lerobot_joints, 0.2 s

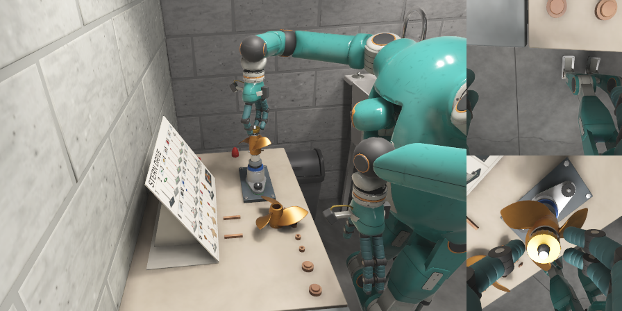R joints 89 59 -60 108 94 -97 -165, 442 -155 1007, 1 0 -100, -59 -81 -1, 37, tips 0 -28 145, 12 26 146, -12 26 146. L joints 53 97 -53 143 -94 75 -27, 276 307 907, 0 0 -100, 0 -100 0, 126, tips 0 75 145, 12 -74 147, -12 -74 147. Torso joints 473. Base. Camera 535 842 1453, -2 -88 -47, -100 5 -5
{"right_j1.pos": 88.7, "right_j2.pos": 58.7, "right_j3.pos": -60.4, "right_j4.pos": 107.8, "right_j5.pos": 94.2, "right_j6.pos": -97.2, "right_j7.pos": -165.3, "right_grip.pos": 29, "right_thumb_x.pos": 0.0, "right_thumb_y.pos": -27.6, "right_thumb_z.pos": 145.4, "right_index_x.pos": 11.5, "right_index_y.pos": 26.4, "right_index_z.pos": 146.3, "right_middle_x.pos": -11.5, "right_middle_y.pos": 26.4, "right_middle_z.pos": 146.1, "left_j1.pos": 53.3, "left_j2.pos": 96.9, "left_j3.pos": -52.6, "left_j4.pos": 142.6, "left_j5.pos": -93.9, "left_j6.pos": 75.3, "left_j7.pos": -27.5, "left_grip.pos": 100, "left_thumb_x.pos": 0.0, "left_thumb_y.pos": 75.1, "left_thumb_z.pos": 145.4, "left_index_x.pos": 11.5, "left_index_y.pos": -74.0, "left_index_z.pos": 146.6, "left_middle_x.pos": -11.5, "left_middle_y.pos": -74.0, "left_middle_z.pos": 146.6, "t1.pos": 472.7, "forward.pos": 0.0, "left.pos": 0.0, "turn_left.pos": 0.0}

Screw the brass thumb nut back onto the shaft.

{"right_j1.pos": 88.7, "right_j2.pos": 58.7, "right_j3.pos": -60.5, "right_j4.pos": 107.9, "right_j5.pos": 94.2, "right_j6.pos": -97.2, "right_j7.pos": -164.3, "right_grip.pos": 24, "right_thumb_x.pos": 0.0, "right_thumb_y.pos": -23.1, "right_thumb_z.pos": 145.3, "right_index_x.pos": 11.5, "right_index_y.pos": 22.4, "right_index_z.pos": 146.3, "right_middle_x.pos": -11.5, "right_middle_y.pos": 22.9, "right_middle_z.pos": 146.1, "left_j1.pos": 53.3, "left_j2.pos": 96.8, "left_j3.pos": -52.6, "left_j4.pos": 142.6, "left_j5.pos": -93.9, "left_j6.pos": 75.3, "left_j7.pos": -27.5, "left_grip.pos": 100, "left_thumb_x.pos": 0.0, "left_thumb_y.pos": 75.1, "left_thumb_z.pos": 145.4, "left_index_x.pos": 11.5, "left_index_y.pos": -74.0, "left_index_z.pos": 146.6, "left_middle_x.pos": -11.5, "left_middle_y.pos": -74.0, "left_middle_z.pos": 146.6, "t1.pos": 472.7, "forward.pos": -0.1, "left.pos": 0.2, "turn_left.pos": 0.0}
